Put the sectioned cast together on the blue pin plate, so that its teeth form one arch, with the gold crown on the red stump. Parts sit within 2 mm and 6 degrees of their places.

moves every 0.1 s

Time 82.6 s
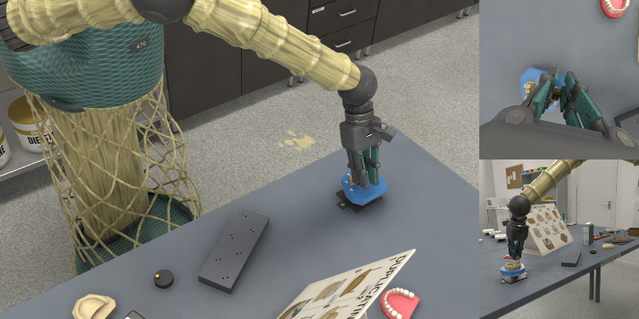C544 R572728468518593469413500450015e466605460

hold
hold
hold
hold
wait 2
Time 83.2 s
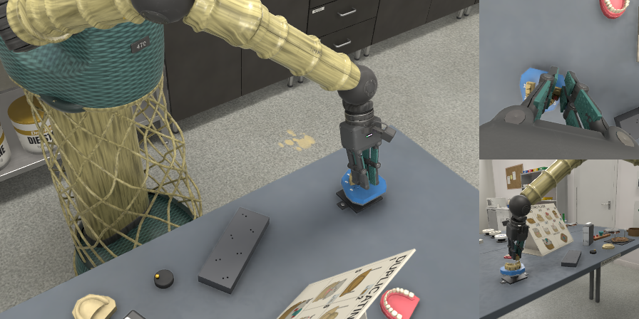C544 R572728468518593469413500450015e465605460

R499501501499501500500
R499503502
R499504503499500500500
R499504503
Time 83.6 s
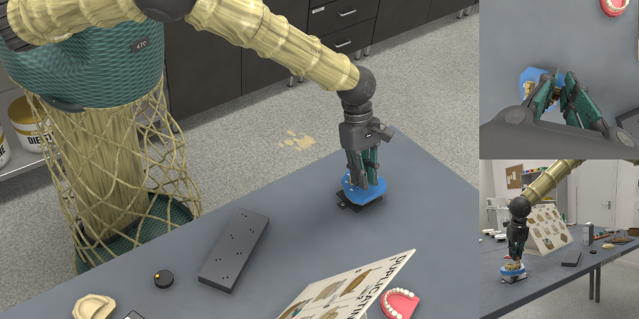C544 R571730469518593468413500451015e466605461

R499505502
R499505501
R500505501e501504499
R500504500e501505498
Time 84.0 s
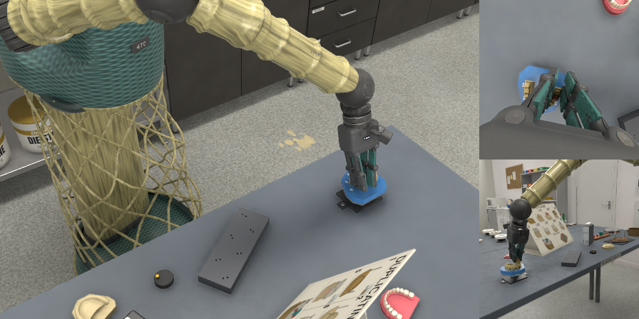C544 R571731469518593468413500451015e467606461

R500504500e501504499
R500504500e502503500
R500504501e502503500
hold
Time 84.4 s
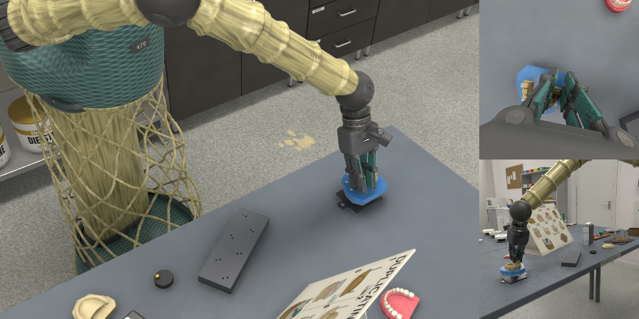C544 R571733469517593468413499451015e467608461

hold
R500501500500500500500
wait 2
R500503500
R500505500
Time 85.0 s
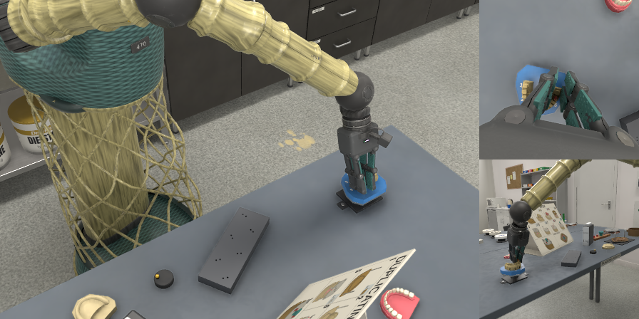C544 R571734469517593468413499451015e468608461

R500507500
R500507500
R500506500
hold
hold
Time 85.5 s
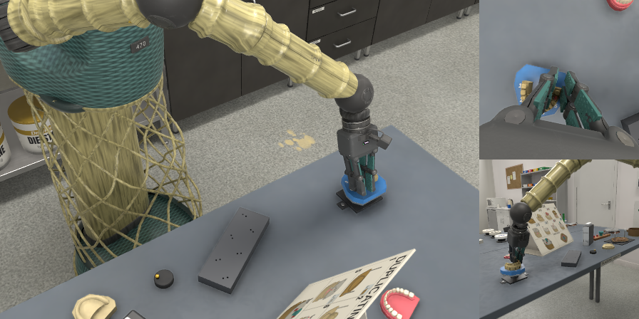C544 R571735469517593468413499451015e468609461

hold
R500504500
R500503500
R500502500
R500501500
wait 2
R500500500500500500510
R500500500500500500506
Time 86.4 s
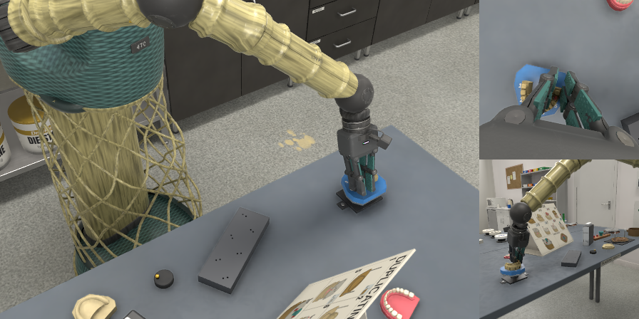C544 R571735469517593468413499451018e468608461

hold
R500499500
hold
hold
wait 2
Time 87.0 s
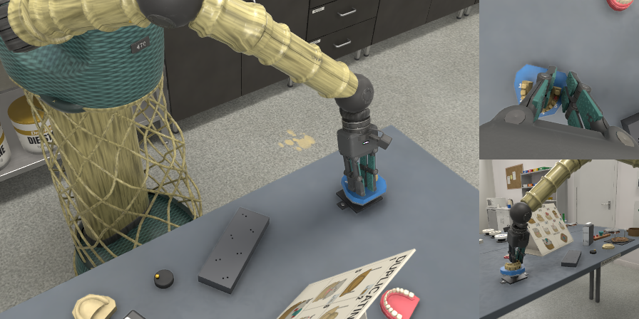C544 R571735469517593468413499451021e468608461

R500493500
R499485500
R495480499e491489496
R488480496500499500500e485487491
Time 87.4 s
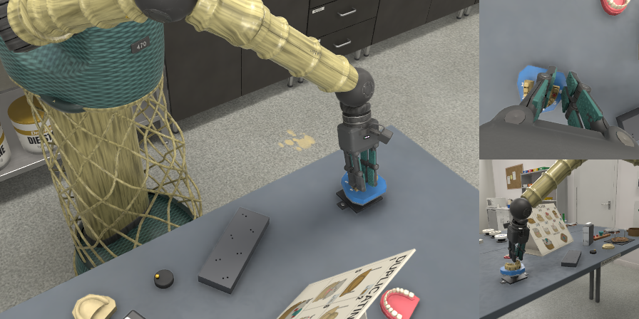C544 R570730469517593468413499451021e466605461

R474485487501496501500e475483482
R460492480502492501500e465483472
R452497477503489502500e457486465
R449500476504487503500e454491463
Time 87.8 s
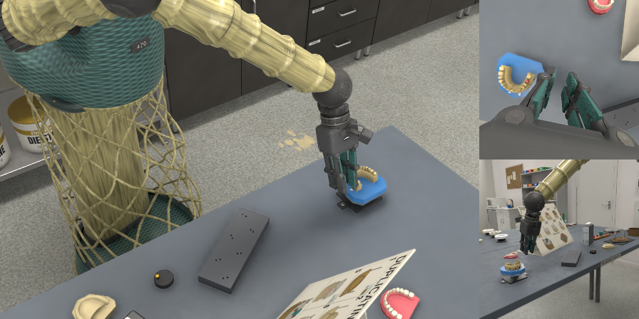C544 R558725463519594471418499443021e451598450

R450501476504486503500e451494463
R450501477503486503500e450497464
R449501477503486503500e449500466
R449500476503485503500e447501468
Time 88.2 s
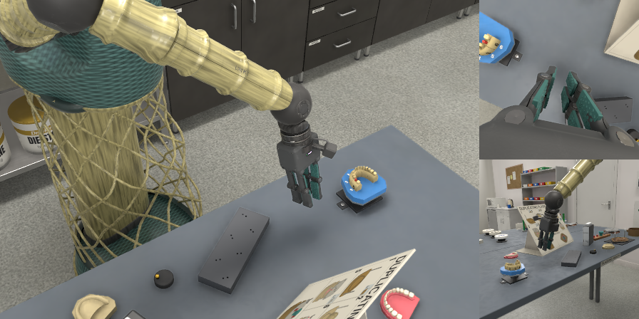C544 R533726451521596481433500425021e430596435

R449500476502486503500e446503471
R450501477502486503500e446504474
R450501478501486503500e445505477
R449500478501486502500e441505479
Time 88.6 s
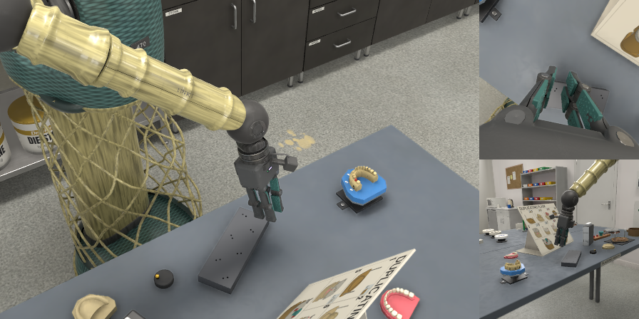C544 R513726442521597487449500414021e405597423

R449500479500486500500e440507482
R450500478500486499500e437508485
R449500479500486499500e435511488
R450499479499486498495e431515490
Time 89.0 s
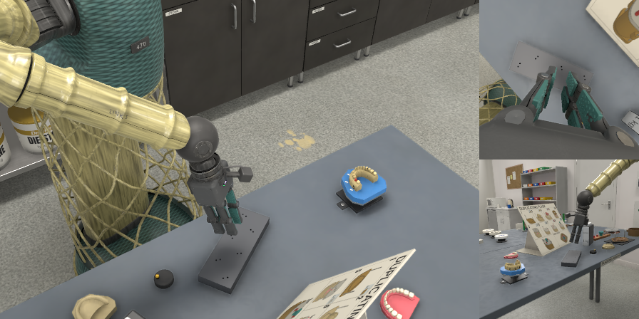C544 R488726431524597493471500404021e377601416

R450499479499487497500e427519493
R450499479499487496500
R452499480499487495500e427521503
R455499481499488495500e429525507
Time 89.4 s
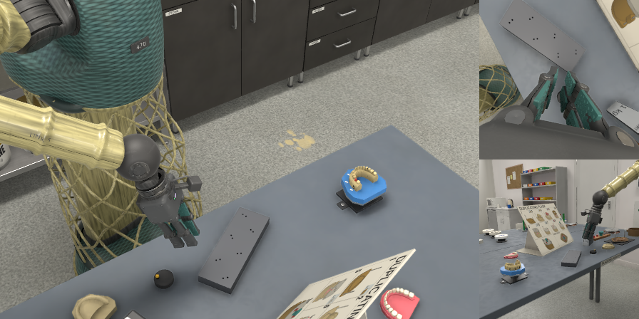C544 R466725422532595497491500400016e344610415

R459499484499490495500e430534509
R463499485500491495500e433542510
R466498485500491495500
R471499487500492495500
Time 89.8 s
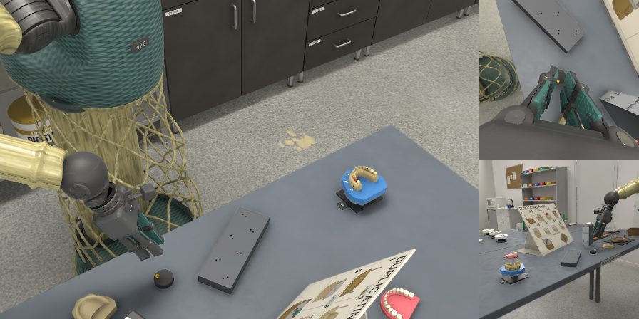C544 R451725416539592502504500400016e314628420

R477500491500494496500
R481499492500495497500
R482499492500495497500
R482499492501495496500
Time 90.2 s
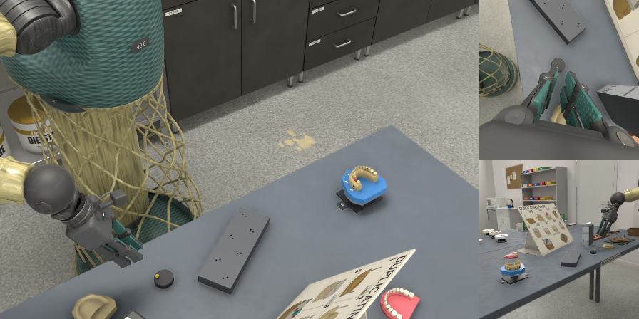C544 R439725411545589507515500401016e296650426

R479504492501495496500e472573520
R477509491501494495500e475568524
R476512490501493495500e480552524
R478513490501493495500e483537522
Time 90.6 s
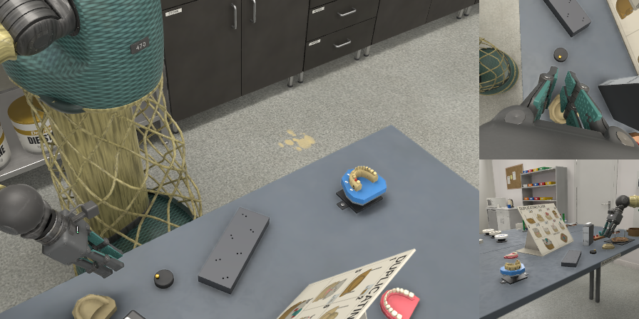C544 R429728407551585513524500403016e285679436

R484520494501495496500e488522516
R490525496501496497500e493514510
R495520498
R498514499500499499500
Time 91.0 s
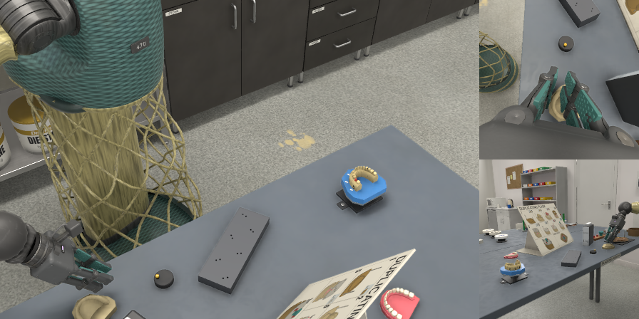C544 R424737405554582518531500405016e282686441

R500508500
R500504501
R500502501
R501502501
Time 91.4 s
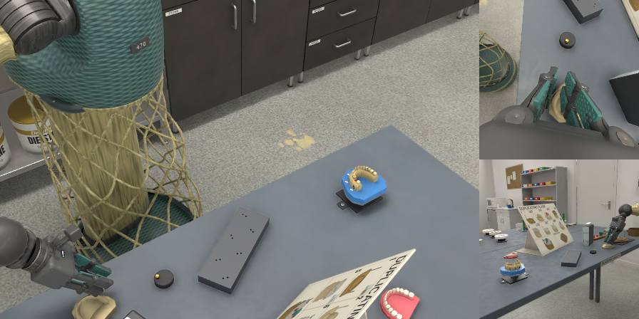C544 R424740405555582518531500405016e281687442

hold
hold
hold
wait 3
R500497501
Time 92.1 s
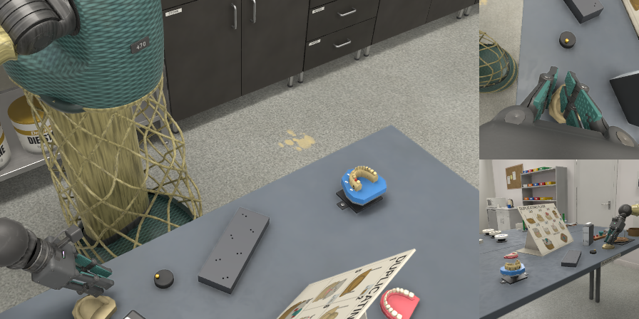C544 R424740405555582518531500405016e282686441

R500495501
R500498501
R501502500
R501503500
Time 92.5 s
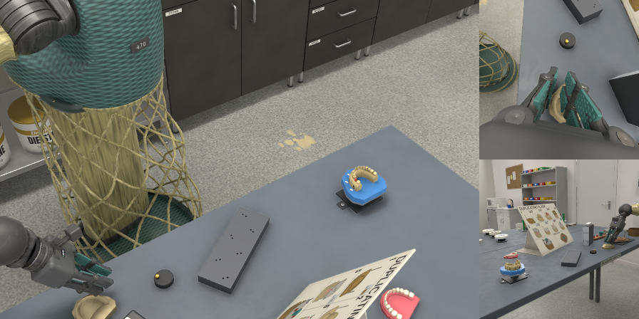C544 R424739405555582518531500405016e281686442

hold
R500500501
hold
hold
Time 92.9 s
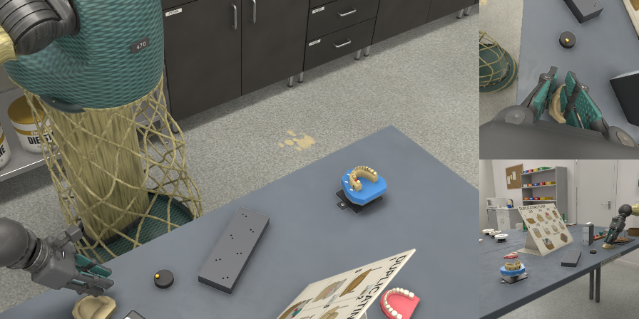C544 R424740405555582518531500405016e281686442

hold
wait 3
R506497502500501501500
R513495505500503501500
R526494509500508500500
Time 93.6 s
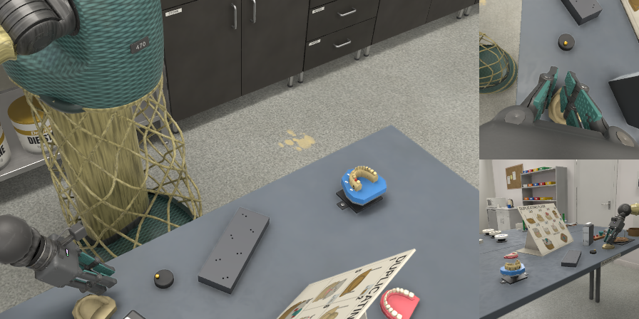C544 R426739405555582517529500404016e283682439

R535494512500512500500
R537495512500513500500
R535496511500513500500
R533497512500513500500e537443475
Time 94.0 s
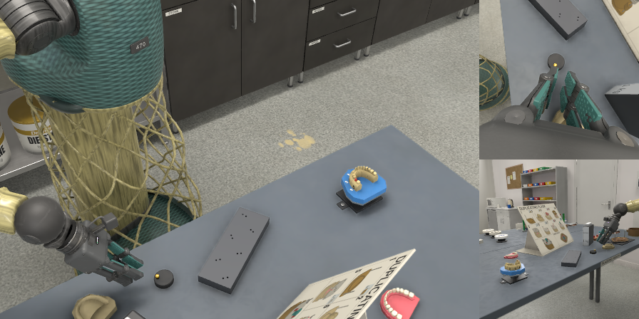C544 R439738409557582508513500401016e295657427

R532499512500512500500e541451477
R529502511500511500500e541460480
R522504507500508499500e533470486
R515505505500505499500e526480490
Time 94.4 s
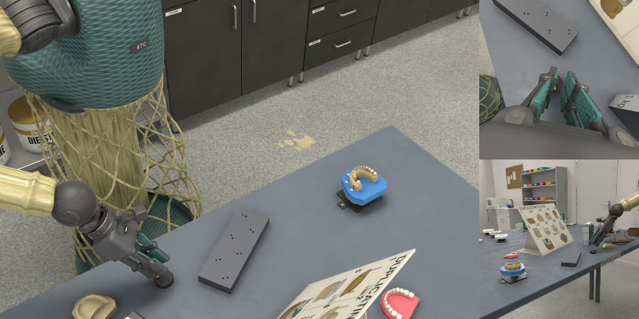C544 R452738414557582498496500400016e312639418

R507504503
R503503502500501500500
R501503501
hold
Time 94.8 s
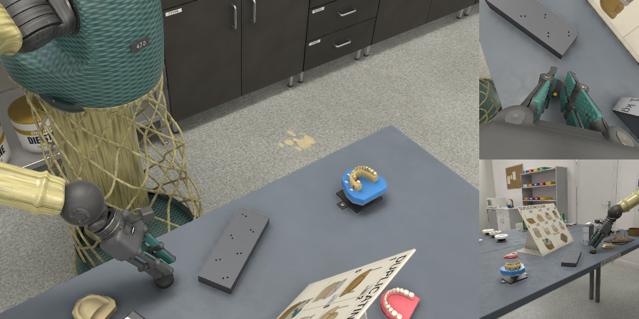C544 R455740415557582496493500400016e316636417

hold
hold
hold
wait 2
R499504500500499500500
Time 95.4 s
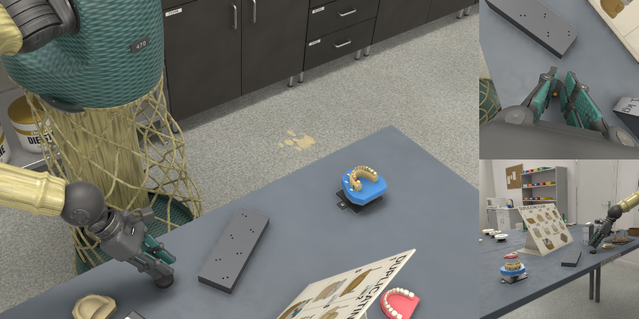C544 R455740414557582496493500400016e316636417

R498508500
R498509500500499500500
R500507500
R501505500
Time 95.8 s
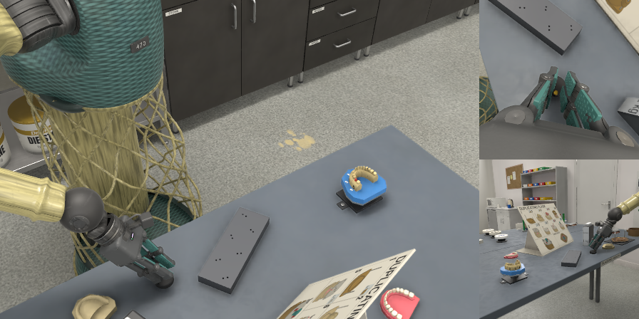C544 R454744414557582497495500400016e317637416

hold
hold
R500500501499500500492
hold
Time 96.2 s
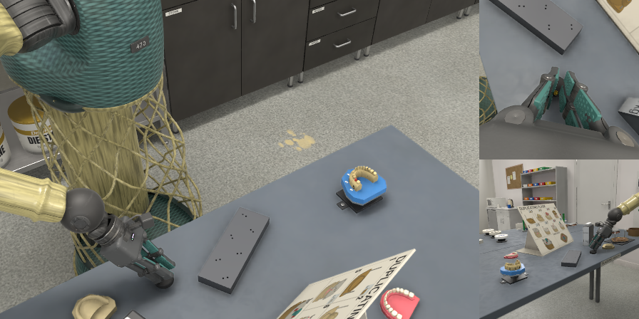C544 R455744414557582497495500400008e317637416

R500500500500500500500
R500499500500500500497
hold
hold
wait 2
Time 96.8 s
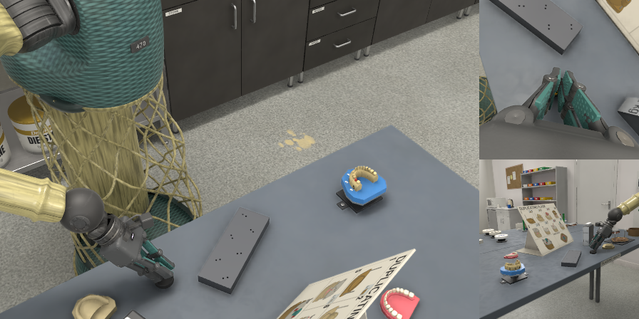C544 R454744414557582497495500400008e317637416

R501492501
R501483501
R503469503500503500500
R508460505500506500500
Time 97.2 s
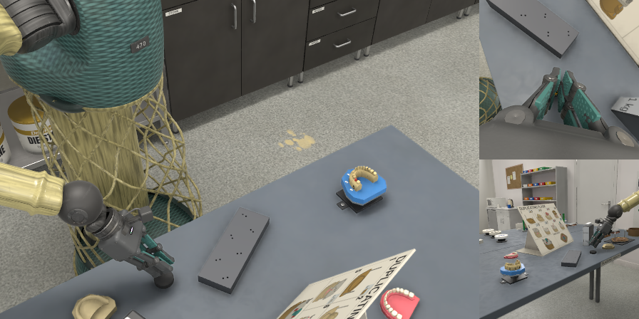C544 R455737414557582496493500400008e314636417

R520459510500509500500
R532466515500512500500
R541481520500513500500e550473487
R546493523500513500500e562479484
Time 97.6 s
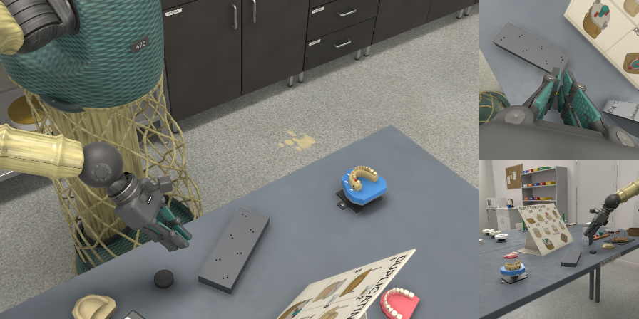C544 R467723420556582486477500403008e327625415

R548499524500513500500e569484484
R548499524500512500500
R548499524500512499500
R548499524500513499500
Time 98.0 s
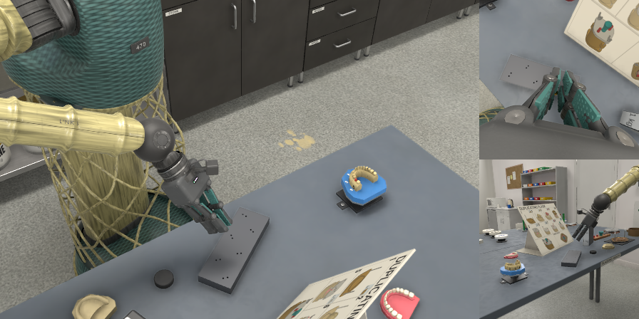C544 R488723430552582476459499409008e358619409

R547499524500513500500
R547499524500513500500
R548499525500512499500
R548499524500512499500e567499511
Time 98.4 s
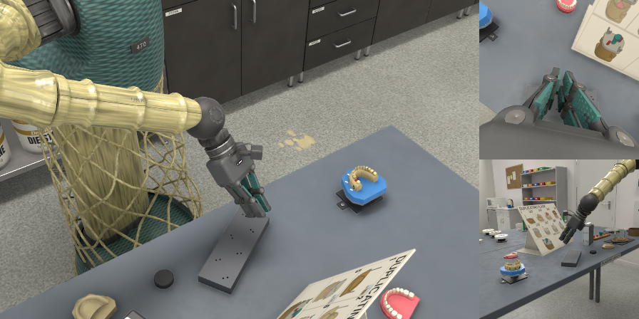C544 R507723440547582467443500418008e390615411

R547499524500513500500e566501514
R547499524500513500500
R547499524500512500500
R547499524500512500500e560502525
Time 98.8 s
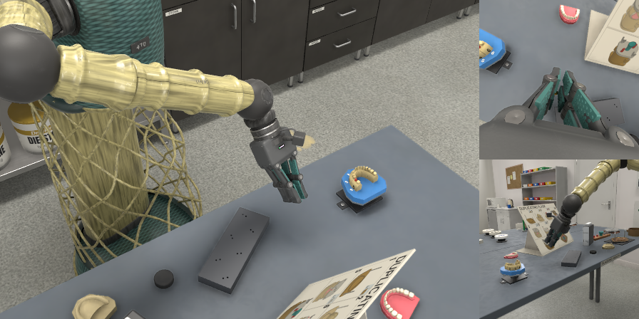C544 R530722451539582458427500432008e419615420

R547499524500513499500e557506526
R547499524500513499500e555507529
R547499525500512500500e554508532
R546499524499511500500e550509533
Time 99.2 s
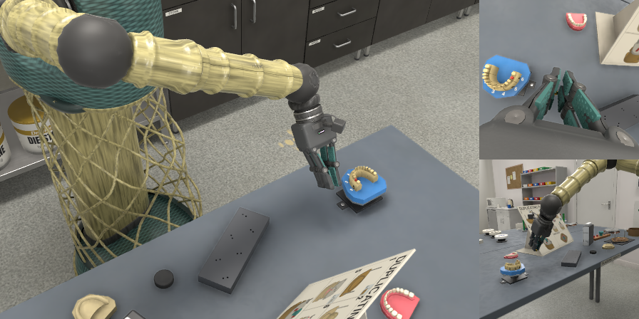C544 R551722462530582452415500447008e444618432

R542500522499510499500e544511531
R537502519500508499500e537513527
R527504514500505500500
R516506508500502500500
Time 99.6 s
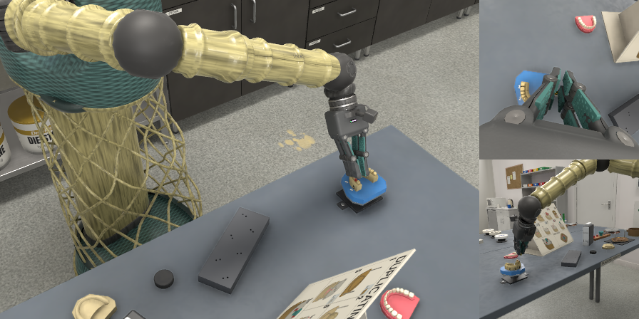C544 R567723470523582448409499458008e460623444

R508506504
R503505502500500499500
R501503501
hold
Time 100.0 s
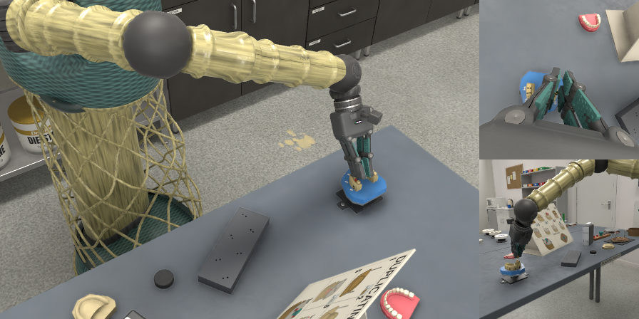C544 R569725471523582448409500459008e463624446

R500501500
hold
hold
hold
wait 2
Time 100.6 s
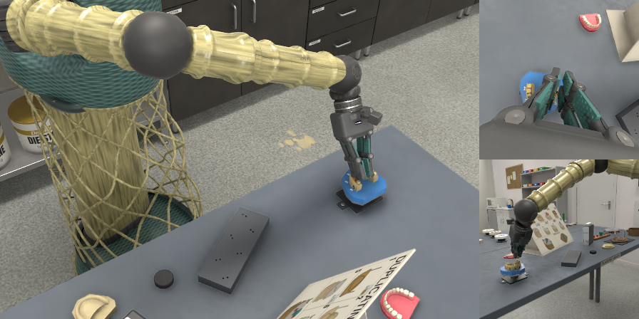C544 R570726471524582448409500459008e463624446

hold
R500500501
R499502502
R499504502
R499505501
R500505500
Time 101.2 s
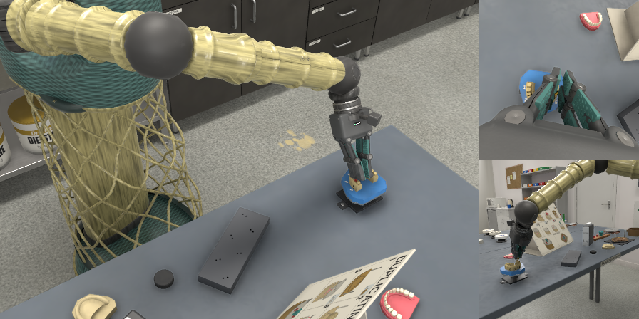C544 R569727472524582448409500459008e463625446

R500504500
R500503500
R500502500
hold
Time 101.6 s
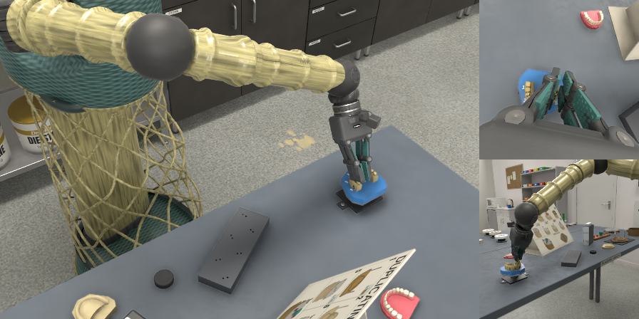C544 R569729472524582448409500459008e464626447

hold
R500502501500500500497e500505498
R500504501
R500504500
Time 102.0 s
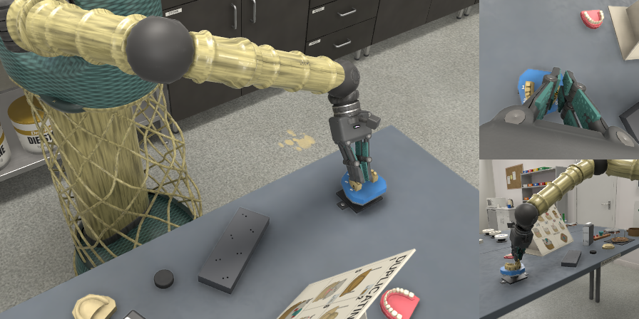C544 R569729472524582448409500459008e464627446

R500503500
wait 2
R500501501
hold
R500500501
hold
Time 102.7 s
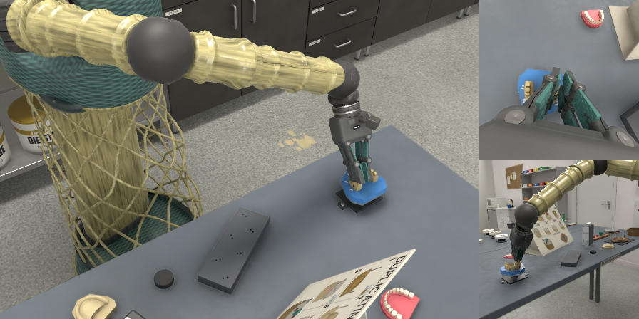C544 R569729472524582448409500459008e464627446

hold
hold
R500500501500500500507
hold
R500499500
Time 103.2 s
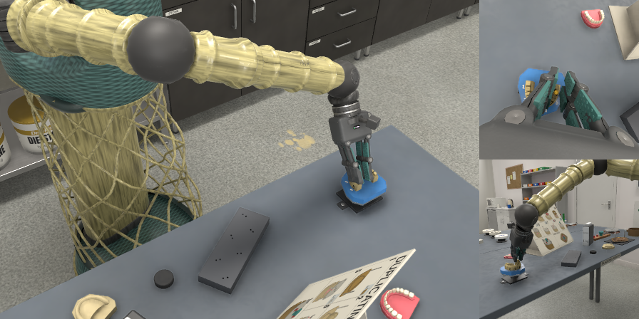C544 R569730472524582448409500459015e464627446

hold
hold
hold
hold
R500495500
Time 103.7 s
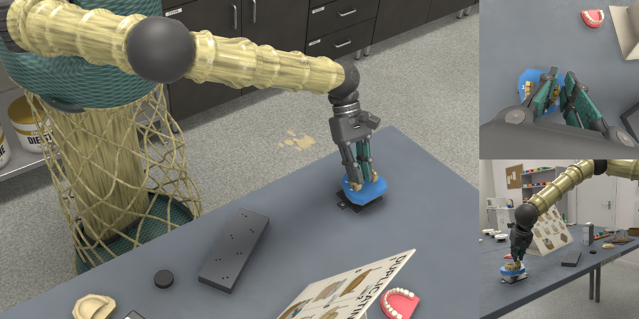C544 R569729472524582448409500459015e464627446

R499489500500500500540
R499480501500500500540
R500472501500500500540e493485499
R500461501e491481499
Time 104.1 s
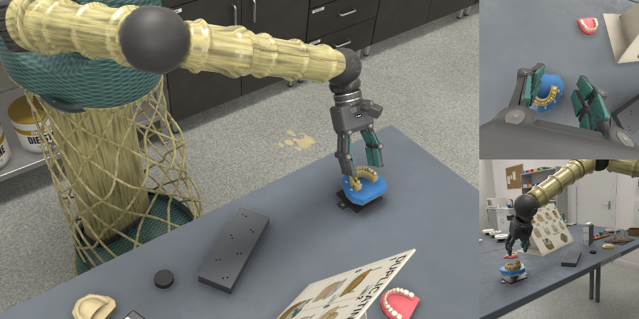C544 R569719472524582448409500459059e462622446

R500455500e489477500
R500457500e490478501
R500463500e492481502
R500473500e494487501
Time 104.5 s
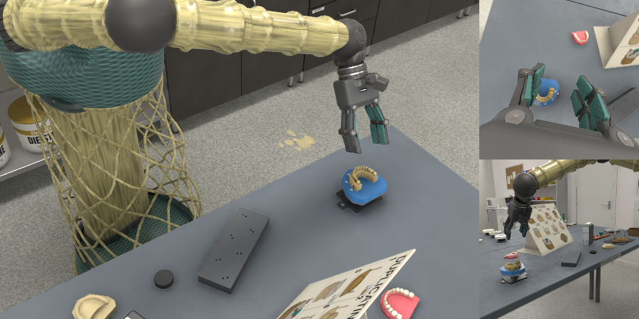C544 R569702472524582448409500459059e457612446

R501482500
R500490500
R500493500
R500495501
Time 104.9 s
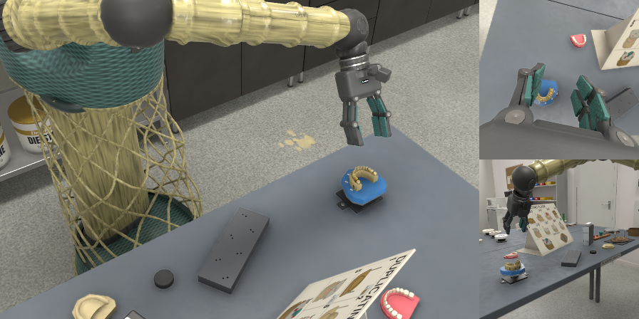C544 R569697472524582448409500459059e456610447

hold
hold
hold
hold
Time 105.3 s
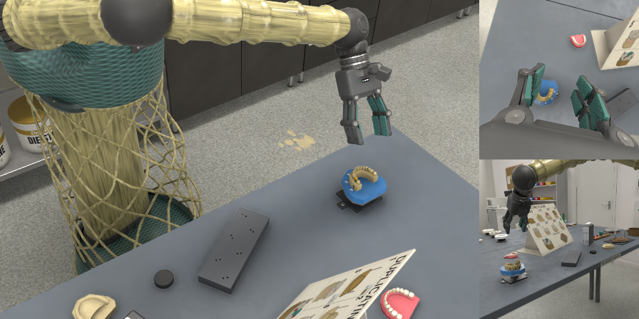C544 R569697472524582448409500459059e456609447

hold
hold
hold
hold
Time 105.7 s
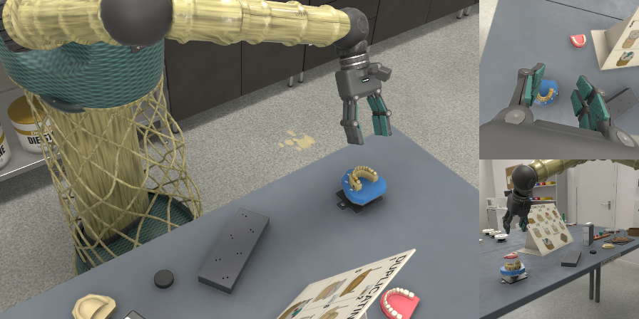C544 R569697472524582448409500459059e456609447

done
